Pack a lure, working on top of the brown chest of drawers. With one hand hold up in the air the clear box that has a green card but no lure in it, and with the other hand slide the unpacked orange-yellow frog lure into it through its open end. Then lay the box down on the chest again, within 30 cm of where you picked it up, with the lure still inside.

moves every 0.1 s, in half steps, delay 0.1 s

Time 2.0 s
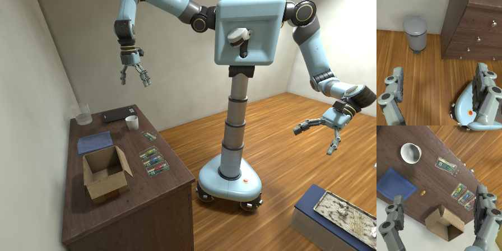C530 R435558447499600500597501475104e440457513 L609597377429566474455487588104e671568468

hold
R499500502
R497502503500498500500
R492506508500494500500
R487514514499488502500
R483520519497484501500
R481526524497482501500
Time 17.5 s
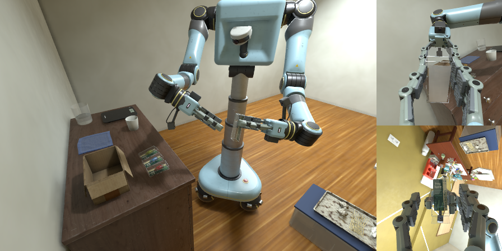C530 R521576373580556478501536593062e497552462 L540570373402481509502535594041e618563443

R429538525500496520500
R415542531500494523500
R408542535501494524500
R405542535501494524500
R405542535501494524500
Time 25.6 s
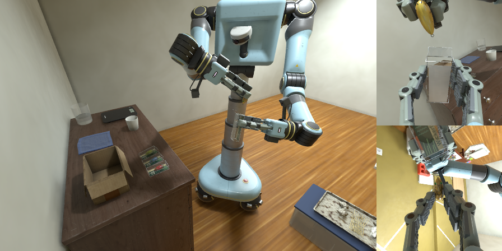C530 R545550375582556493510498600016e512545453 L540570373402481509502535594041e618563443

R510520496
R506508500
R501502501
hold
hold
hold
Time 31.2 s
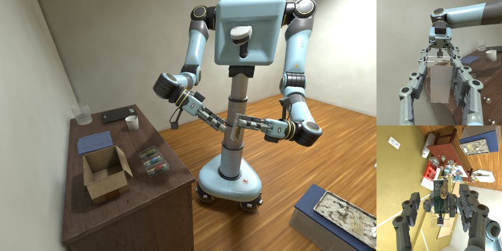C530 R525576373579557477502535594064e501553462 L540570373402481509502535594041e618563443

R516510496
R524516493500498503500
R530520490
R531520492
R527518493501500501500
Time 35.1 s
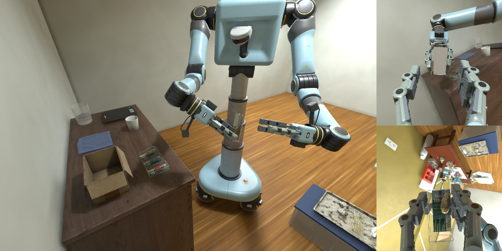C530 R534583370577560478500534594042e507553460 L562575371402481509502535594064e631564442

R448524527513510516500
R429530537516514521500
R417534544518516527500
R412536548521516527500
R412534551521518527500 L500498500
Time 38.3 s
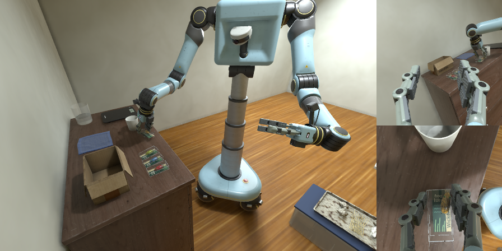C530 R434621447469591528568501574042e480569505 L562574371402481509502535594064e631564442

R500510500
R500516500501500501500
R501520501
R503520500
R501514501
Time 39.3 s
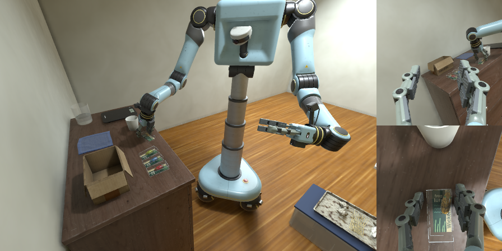C530 R434626447468590529568500573064e482569504 L562574371402481509502535594064e631564442

R501498501
R503488497
R507472493
R511450489
R514434489
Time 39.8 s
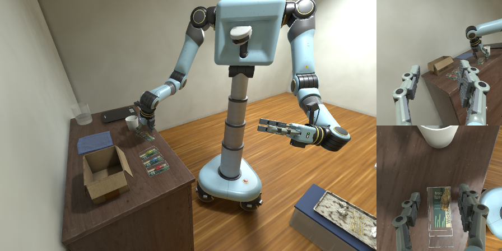C530 R436620445468590529568501573064e482569503 L562574371402481509502535594064e631564442

R510438493
R506454497
R501476499
hold
hold
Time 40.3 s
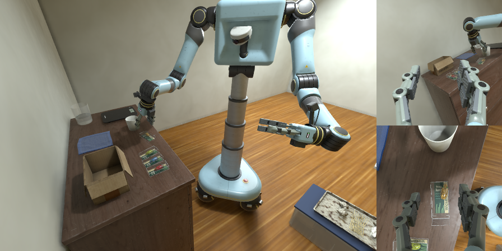C530 R437610444468590529568501573064e480568502 L562574371402481509502535594063e631564442

hold
R499490490496498501500
R496480479492498503500
R492466460486496503500
R490454448482496504500
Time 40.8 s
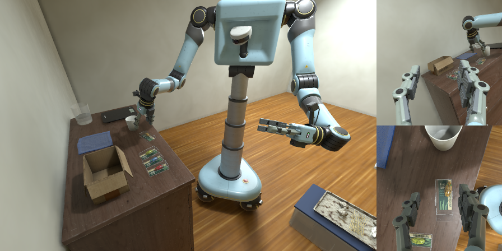C530 R436607439466591523567506574064e480568501 L562574371402481509502535594064e631564442

R487446442479496507500
R489446443480496508500
R490458456484496507500
R494474472489496503500
R497486486493498501500
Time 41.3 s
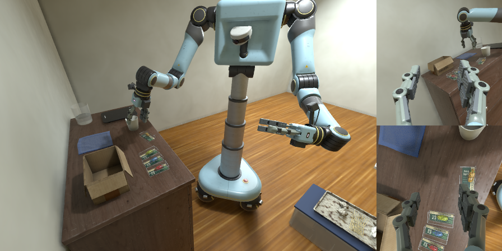C530 R434595426461592508563521574064e478565495 L562574371402481509502535594064e631564442

hold
hold
hold
hold
hold
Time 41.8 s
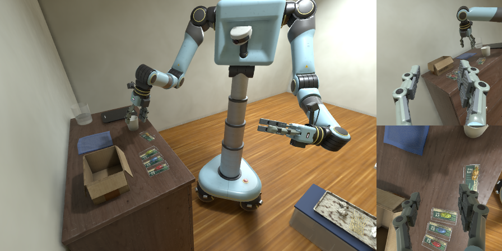C530 R433594426461592507563522574064e478565495 L562574371402481509502535594064e631564442

hold
hold
hold
hold
hold
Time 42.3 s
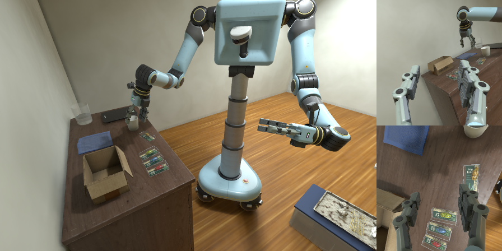C530 R434594426461592507563522574064e478565495 L562574371402481509502535594064e631564442

done
